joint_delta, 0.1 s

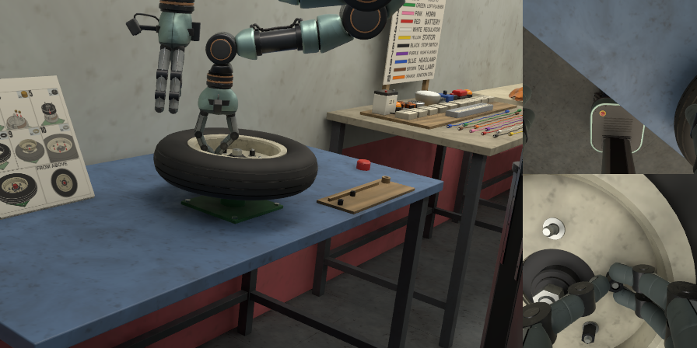R joints 32 2 46 2 -78 -6, 570 -258 138, 0 0 -100, 100 8 0, 1, tips 0 -9 144, 12 8 145, -12 10 146. L joints 49 -15 46 -10 -96 101, 638 90 314, 0 0 -100, 0 -100 0, 126, tips 0 75 145, 12 -74 147, -12 -74 147. Torso joints 939. Base. Camera 506 1303 528, -3 -96 -27, -100 1 9

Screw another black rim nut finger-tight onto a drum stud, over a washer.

R499499502500499795499t500508497i500496498m500491496 L500500501500500500500 B500500500
